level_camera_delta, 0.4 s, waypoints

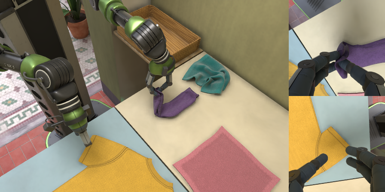R -194 663 346, 0 100 -1, -53 1 85, 33, tips 0 -26 146, 12 24 146, -12 24 147. L 42 680 545, -14 98 -17, 97 17 16, 0, tips 0 11 144, 12 -4 147, -12 -4 147. Base. Camera 776, 0 79 61, 100 0 0

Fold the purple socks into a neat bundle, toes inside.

R500500500500500500501t500500500i500500500m500500500 L550507504496469521500t500488495i500511494m500510495 B500500500
